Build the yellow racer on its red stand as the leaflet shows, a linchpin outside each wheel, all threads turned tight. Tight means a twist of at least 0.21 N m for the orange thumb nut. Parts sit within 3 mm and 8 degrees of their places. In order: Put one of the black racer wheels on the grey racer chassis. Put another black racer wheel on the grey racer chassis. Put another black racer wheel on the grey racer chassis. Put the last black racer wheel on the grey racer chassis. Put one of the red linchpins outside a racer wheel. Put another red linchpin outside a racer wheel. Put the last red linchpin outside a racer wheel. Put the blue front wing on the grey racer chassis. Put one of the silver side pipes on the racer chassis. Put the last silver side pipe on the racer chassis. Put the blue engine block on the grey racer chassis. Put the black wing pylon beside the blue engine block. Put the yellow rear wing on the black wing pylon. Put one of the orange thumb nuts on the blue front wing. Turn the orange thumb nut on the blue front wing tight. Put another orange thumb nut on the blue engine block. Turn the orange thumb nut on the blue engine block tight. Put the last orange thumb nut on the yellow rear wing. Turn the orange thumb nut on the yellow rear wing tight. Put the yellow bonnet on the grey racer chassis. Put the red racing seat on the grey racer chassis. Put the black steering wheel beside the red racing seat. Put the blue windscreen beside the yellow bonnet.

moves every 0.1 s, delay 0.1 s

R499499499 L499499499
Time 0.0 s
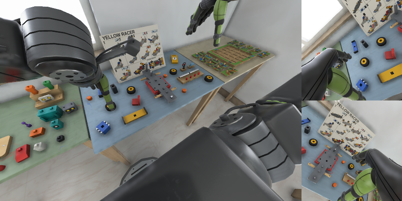C552 R545534348500600499448501585096t515488623i521606624m504606625r487607622l472604602e611532300 L462565306499600499552500415096t515512623i521394624m504394625r487393622l472396602e403516258

R499496499 L499497499
R499490499e500492500 L499491499e501491501
R499482499e500485501 L499482499e501482501
R499476499e500479500 L499476500e501478501
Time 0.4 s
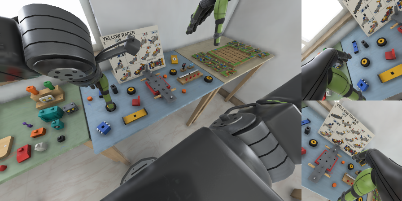C552 R545534348500600499448501585096t515488623i521606624m504606625r487607622l472604602e611531300 L462564306499600499552500415096t515512623i521394624m504394625r487393622l472396602e403515258

R499473499e500475498 L500474500e502477500
R499476499e500478499 L500477499e501478500
R499479499e500481500 L499479498e501480501
R500479500e500482501 L499479499e501480501
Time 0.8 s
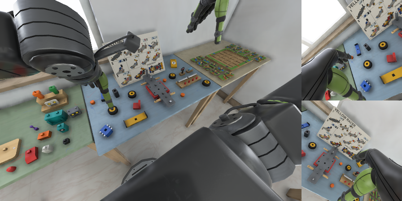C552 R545533348500600499448501585096t515488623i521606624m504606625r487607622l472604602e611530300 L462563306499600499552500415096t515512623i521394624m504394625r487393622l472396602e403515258

R500479500e500482501 L499480500e501480501
R499483499e501486503 L500484499e501482502
R499491498e501494504 L500491499e500488502
R499497499
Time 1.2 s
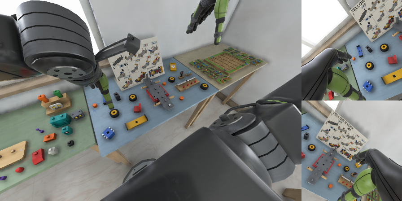C552 R545534348500600499448501585096t515488623i521606624m504606625r487607622l472604602e611532300 L462565306499600499552500415096t515512623i521394624m504394625r487393622l472396602e403516258

hold
hold
L499498498
hold
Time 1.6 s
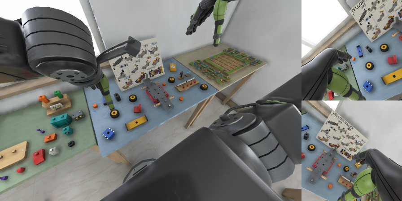C552 R545534348500600499448501585096t515488623i521606624m504606625r487607622l472604602e611532300 L462565306499600499552500415096t515512623i521394624m504394625r487393622l472396602e403516258

hold
Li501500500r500513502l500503502
Li502500500m501500500r500540494l502524507
Li502500500m502500500r502560468l506556494
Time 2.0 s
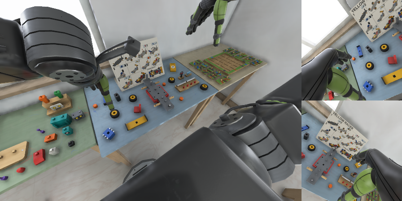C552 R545534348500600499448501585096t515488623i521606624m504606625r487607622l472604602e611532300 L462565306499600499552500415096t515512623i522395624m504394625r487412623l472404606e403516258

Lr503549450l507560465
Lr503522455l504535454
Ll501507469
Ll500499487
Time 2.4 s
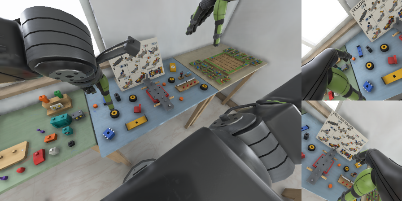C552 R545534348500600499448501585096t515488623i521606624m504606625r487607622l472604602e611532300 L462565306499600499552500415096t515512623i523394624m506394625r490460569l478462565e403516258

Lr500500498
R499500500 Lr500500499l500499497
R500506504500501500500 Ll501500498
R500514510499502501500
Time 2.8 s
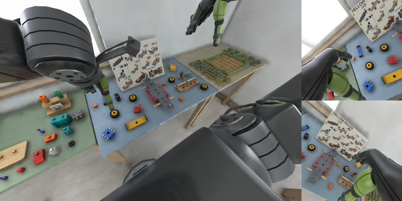C552 R545536349500600499448501586096t515488623i521606624m504606625r487607622l472604602e611533301 L462565306499600499552500415096t515512623i523394624m506394625r490460567l479461560e403516258

R500523516498503502500
R497533521497503502500e498530514
R492542524497502502500e495533517
R484548524497501502500e491540519
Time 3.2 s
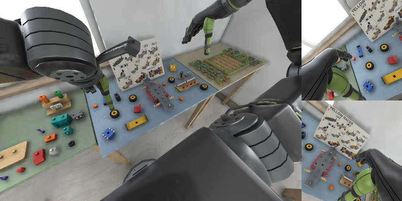C552 R544551358497600494452503588096t515488623i521606624m504606625r487607622l472604602e610545307 L462565306499600499552500415096t515512623i523394624m506394625r490460567l479461559e403516258

R475552522498500501500e484544524
R465554518499498500500e478544525
R455551512500496500500
R450548506501494499500
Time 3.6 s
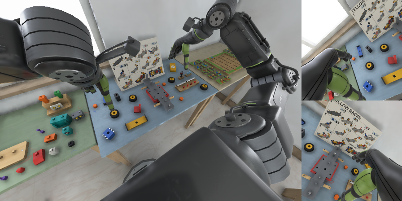C552 R529575366497600491450506586096t515488623i521606624m504606625r487607622l472604602e600564317 L462565306499600499552500415096t515512623i523394624m506394625r490460567l479461559e403515258

R446542500503492499500
R445534494504491499500e467526518
R449526490504491499500e470519515
R456519488505492500500e473516511
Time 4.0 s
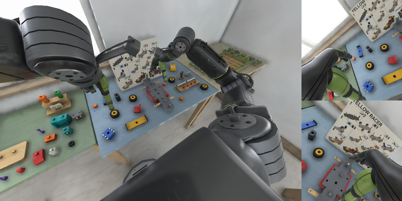C552 R506592365500600495439504579096t515488623i521606624m504606625r487607622l472604602e586577326 L462565306499600499552500415096t515512623i523394624m506394625r490460567l479461559e403515258

R464513489504494501500e478512508
R475508491503495501500
R487503494502497500500
R496500497
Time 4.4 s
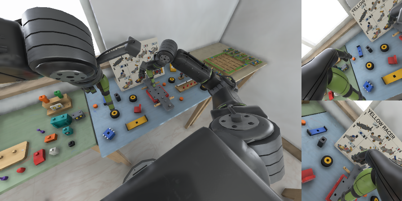C552 R495597362500600500433500574096t515488623i521606624m504606625r487607622l472604602e578581329 L463565306499600499552500415096t515512623i523394624m506394625r490460567l479461559e403516258

hold
hold
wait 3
R500498498
hold
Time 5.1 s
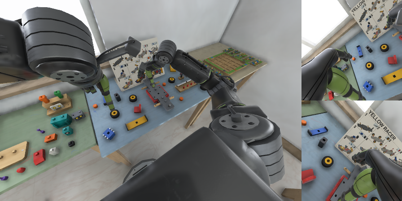C552 R495596362500600500433500574096t515488623i521606624m504606625r487607622l472604602e578581329 L463565306499600499552500415096t515512623i523394624m506394625r490460567l479461559e403516258

R499498498
hold
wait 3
Ri501500500r500487501l500497502
Ri502500500m501500500r500460494l502476507
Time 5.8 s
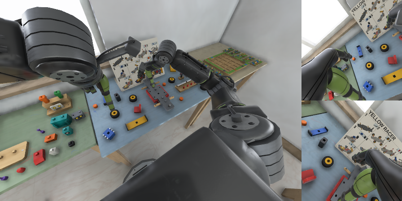C552 R495596362500600500433500574096t515488623i521606624m504606625r487606622l472604602e578581329 L463565306499600499552500415096t515512623i523394624m506394625r490460567l479461559e403516258

Ri502500500m502500500r502440468l506444494
Rm502500500r503451451l507440465
Rr503478455l504465454
Rr501496477l501493469
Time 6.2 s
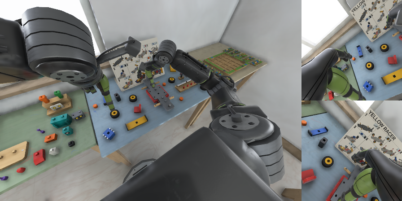C552 R495596362500600500433500574096t515488623i523606624m506606625r490541581l479539583e578581329 L463565306499600499552500415096t515512623i523394624m506394625r490460567l479461559e403516258

hold
Rr500500498l501499497
Rr500500498l501499497 B500497500
Rl501500498 B499490499
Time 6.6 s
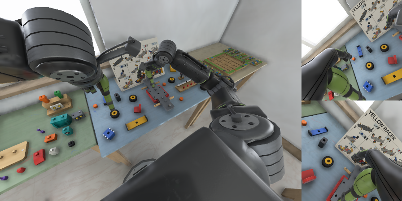C552 R495596362500600500433500574096t515488623i523606624m506606625r490540567l479538563e578581329 L463565306500600499552500415096t515512623i523394624m506394625r490460567l479461559e404516259

B498481499
Rl500501499 B497472499
B496464498
B495458497
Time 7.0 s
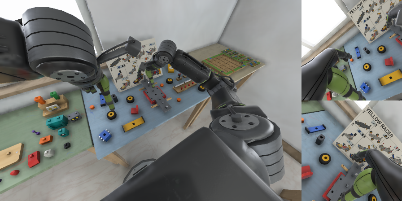C552 R495596362500600500433500574096t515488623i523606624m506606625r490540566l479539560e581581330 L463565306500600499552500415096t515512623i523394624m506394625r490460567l479461559e407516260

B495452497
B495447497
B494444497
B494443497
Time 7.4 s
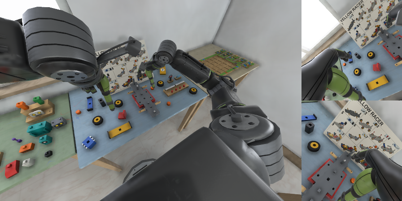C552 R495596362500600500433500574096t515488623i523606624m506606625r490540566l479539560e582581330 L463565306500600499552500415096t515512623i523394624m506394625r490460567l479461559e407516260

B494442496
R500498498 B494443496
B494446497
B495450497
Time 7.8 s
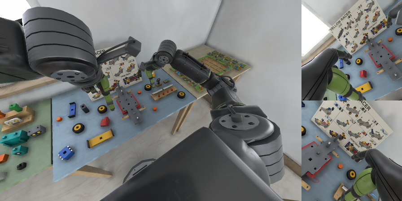C552 R495596361500600500433500574096t515488623i523606624m506606625r490540566l479539560e580581330 L463565306499600499552500415096t515512623i523394624m506394625r490460567l479461559e406516259

B495454497
B496461498
B497468499
B498476499
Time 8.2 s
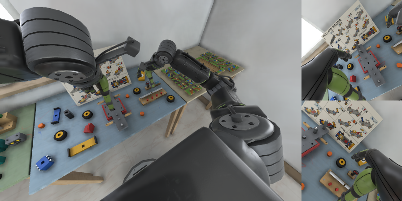C552 R494596361500600500433500574096t515488623i523606624m506606625r490540566l479539560e578581329 L462565305499600499552500415096t515512623i523394624m506394625r490460567l479461559e403516258

B498485499
B499494499
hold
hold
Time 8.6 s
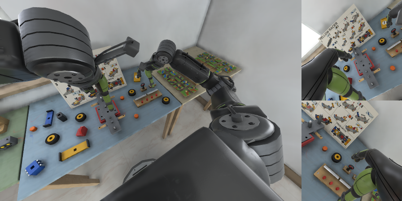C552 R494596361500600500433500574096t515488623i523606624m506606625r490540566l479539560e577581329 L462565305499600499552500415096t515512623i523394624m506394625r490460567l479461559e402516257

hold
hold
hold
hold
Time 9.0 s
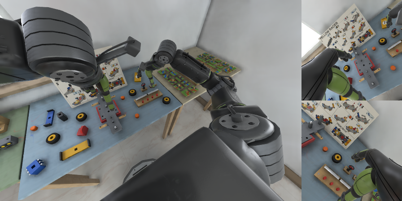C552 R495596362500600500433500574096t515488623i523606624m506606625r490540566l479539560e578581329 L463565306499600499552500415096t515512623i523394624m506394625r490460567l479461559e404516258

hold
hold
L487509502499504504500t500499500i500501500m500501500
L475521507499508508500i500503501m501500500
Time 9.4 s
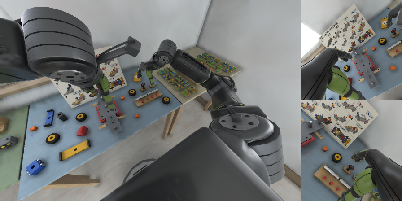C552 R495596361500600500433500574096t515488623i523606624m506606625r490540566l479539560e578581329 L462566306499600499551500414096t515512623i523395624m506394625r490460567l479461559e402517258

R500499499 L463530511499510511500t500493502i500505502m500504501r500499499l500499500
L455536513498513514500t500495501i501504501m500505500
L452539514497514515500t500497501
L452540514498514516500t500493501i500502500e481519488
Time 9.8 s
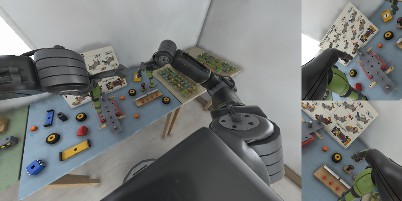C552 R495596361500600500433500574096t515488623i523606624m506606625r490540566l479539560e578581329 L444580312480598498535505406092t515506624i524400626m506398626r490459566l479461559e393526254

L452540514498515516500t500498500m500503500e483517487
L452540513498515516500t500491502i500503501m500504501r500500499l500500499e484519487
L451540513498514516500t500500499i500503499m500504500r500500501l500501500e485522488
L451540513498514515500t500493501i500503501m500504500r500500499l500500499e488519489
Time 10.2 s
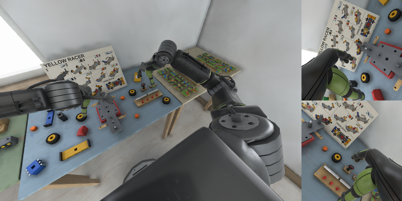C552 R495596361500600500433500574096t515488623i523606624m506606625r490540566l479539560e579581329 L423598319458591501512506401083t515500626i524402626m506402626r490459565l479461559e386534248

L453539513498514515500t500502498i500500499r500500501l500500501
L455538512498514514500t500499500i500501500m500502500r499500500
L458536511499513513500t500487500i500508500m500508499r500500498l500500499
L462534510499511512500t500498500i500503500m500503500r500501500l501500500
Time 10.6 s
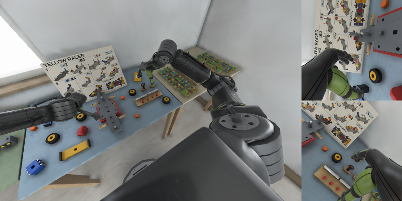C552 R495596361500600500433500574096t515488623i523606624m506606625r490540566l479539560e579580329 L402615325440580508490502401079t515499625i524405626m506406626r490460566l479461560e382543245

L473531507499508509500t500502499i500502499r500500501e498517500
L484527504500505505500l500500501e500519502
L493515502501503502500e498515498
L498504499
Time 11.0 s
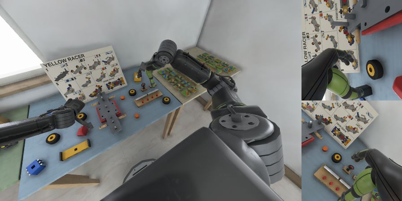C552 R495596361500600500433500574096t515488623i523606624m506606625r490540566l479539560e579580329 L392628328433573514479499402074t515497624i524409625m506409626r490460566l479461560e382550245

hold
hold
hold
hold
hold
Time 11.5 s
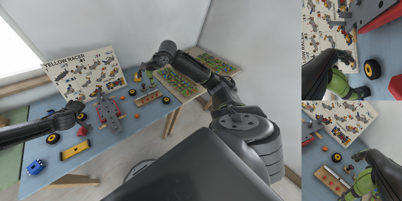C552 R495596361500600500433500574096t515488623i523606624m506606625r490540566l479539560e579581329 L391628329433572515479500402074t515498624i524409625m506409626r490460566l479461560e382551244

L500498499
hold
L500498499
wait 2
L502509500
L504519501499499500500
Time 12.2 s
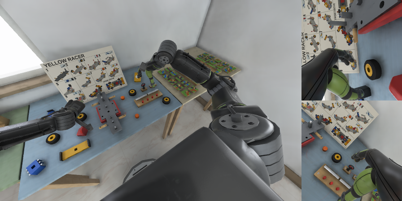C552 R495596361500600500433500574096t515488623i523606624m506606625r490540566l479539560e579581329 L391628329433572515479500402074t515498624i524409625m506409626r490460566l479461560e382552245

L504523501
L503522500
L501519499e504512505
L500514499e504508505
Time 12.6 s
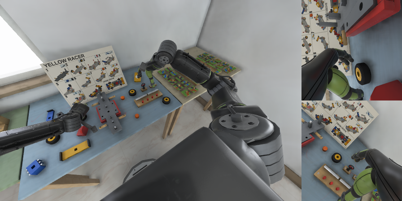C552 R495596361500600500433500574096t515488623i523606624m506606625r490540566l479539560e579581329 L393639329433573513480499402074t515498624i524409625m506409626r490460566l479461560e384559248

L500508499
hold
hold
L500499498500500499500t500494500i500507500m500506500
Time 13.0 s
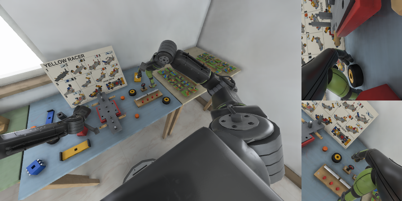C552 R495596361500600500433500574096t515488623i523606624m506606625r490540566l479539560e579581329 L393642329433573513480499402074t515498624i523409625m506409626r490460566l479461560e385560249

Lt500488500i500513500m500512500
L500499499t500488500i500513500m500512500
Lt500497500i500502500m500501499
Lt501485498i500506499m500506498r500500498l500500498
